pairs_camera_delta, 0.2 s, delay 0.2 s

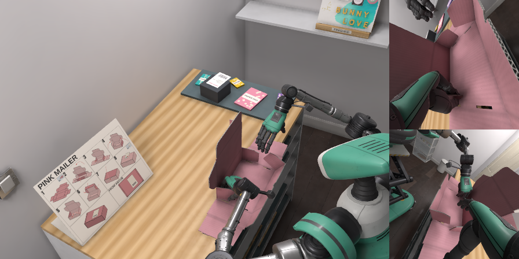R 333 53 1640, 4 75 66, -63 54 -56, 96, tips 15 -28 114, 21 121 114, 4 122 116, -13 122 111, -29 119 91. L 147 269 1585, -31 67 67, -4 69 -72, 0, tips 11 -37 124, 21 -48 125, 4 -51 125, -13 -52 122, -28 -52 110. Base. Camera 2173, -8 -72 -69

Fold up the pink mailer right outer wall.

R: position x=+76 y=-14 z=+35 rotation rx=-4.3 ry=-1.5 rz=+2.5 thumb thumb_x=+0 thumb_y=-8 thumb_z=-8 index index_x=+0 index_y=+9 index_z=-7 middle middle_x=+0 middle_y=+9 middle_z=-7 ring ring_x=+0 ring_y=+9 ring_z=-7 little little_x=-2 little_y=+6 little_z=-7 | L: position x=-3 y=+17 z=+10 rotation rx=-1.4 ry=+0.2 rz=-0.9 thumb thumb_x=+5 thumb_y=-19 thumb_z=-6 index index_x=-1 index_y=+6 index_z=-3 middle middle_x=+0 middle_y=+3 middle_z=-1 ring ring_x=+1 ring_y=+3 ring_z=-1 little little_x=+1 little_y=+2 little_z=-1 | base forward=+0 left=+0 turn_left=+0.0
